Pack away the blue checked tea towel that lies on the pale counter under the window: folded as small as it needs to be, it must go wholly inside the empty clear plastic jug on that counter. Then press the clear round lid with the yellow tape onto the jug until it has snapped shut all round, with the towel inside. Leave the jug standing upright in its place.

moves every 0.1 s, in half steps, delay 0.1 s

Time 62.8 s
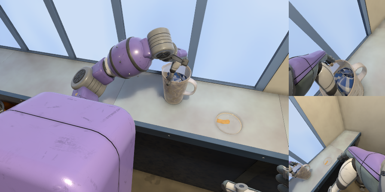C551 R542585272465566566594527523096t515488623i521606624m504606625r487607622e561592179 L525632384500600501444501417096t515519621i521390623m504396625r487396621e446621363

Lt501488504i500505502
Lt501488504i500506502
Lt501490503
Lt501490503
hold
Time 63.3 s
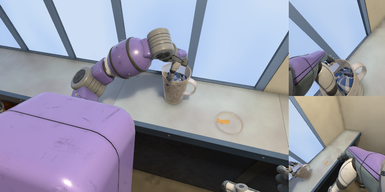C551 R542585272465566566594527523096t515488623i521606624m504606625r487607622e561592179 L525632383500600500444500417096t515516622i522390622m504392624r487397622e446621363

Li499507503
hold
hold
L503496501500502500500
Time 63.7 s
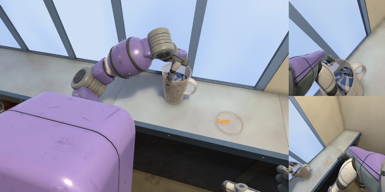C551 R542585272465566566594527523096t515488623i521606624m504606625r487607622e561592179 L525632384500600500444500417096t515515622i521388622m504392624r487397622e446621363

L506492499500506500500
L515490498500518500500
L525494495500530500500
L532498496500538500500t500491503i500508503m500501500
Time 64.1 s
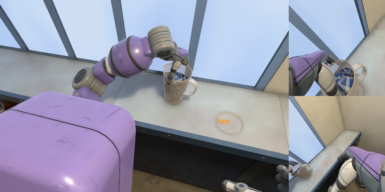C551 R542585272465566566594527523096t515488623i521606624m504606625r487607622e561592179 L527630383500600500437500423096t515514622i521390623m504392624r487397622e447621363

L532502496500540500500
L529504498500534500500
L521508497500524500500
L513512499500514500500t502489503i500505502
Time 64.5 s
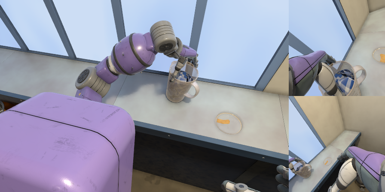C551 R542585272465566566594527523096t515488623i521606624m504606625r487607622e561592179 L533630382499600500419500441096t514516621i521391623m504392624r487397622e450621363

L505516502
hold
hold
L498512501
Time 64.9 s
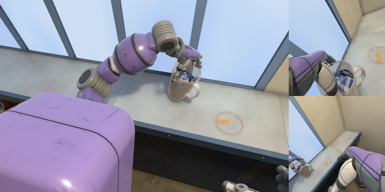C551 R542585272465566566594527523096t515488623i521606624m504606625r487607622e561592179 L535631382500600500417500445096t516514622i521389622m504392623r487397622e450622363

hold
L500510500
L501506502t499492502
L499502503
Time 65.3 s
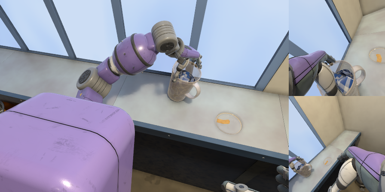C551 R542585272465566566594527523096t515488623i521606624m504606625r487607622e561592179 L535631382500600500417500445096t516514622i521389622m504392623r487397622e451622363

L498496501
L498490501
L500486500t500493502i499508503m500502501
L500486500
